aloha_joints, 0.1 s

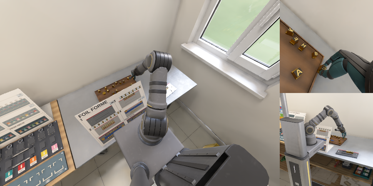R joints 43 48 20 100 46 -2 -69, 539 -186 63, 0 0 -100, 98 -18 1, 5, tips 12 27 105, 13 53 106, 5 37 57. Torso joints 588. Base. Head -34 58. Camera -3 119 766, 44 -30 -84, -57 -82 0
[0.745, 0.834, 0.356, 1.749, 0.803, -0.036, -1.210, 0.06, 0.012, 0.027, 0.105, 0.013, 0.053, 0.106, 0.005, 0.037, 0.057, 0.588, 0.000, 0.000, 0.000, -0.602, 1.005]

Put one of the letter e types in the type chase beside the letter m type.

[0.804, 0.708, 0.248, 1.728, 0.782, 0.185, -1.231, 0.00, 0.013, 0.034, 0.104, 0.014, 0.046, 0.104, 0.005, 0.037, 0.057, 0.588, 0.000, 0.000, 0.000, -0.601, 1.004]
